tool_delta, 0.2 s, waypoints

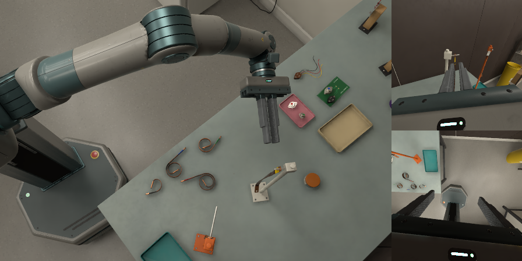R -376 682 -135, 0 100 0, -84 0 -55, 128. L 201 868 265, 9 17 -98, -96 -26 -13, 13. Camera 1303, 0 95 32, 100 0 0

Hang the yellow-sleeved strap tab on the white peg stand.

R500500500500500500500 L499498462500500500500
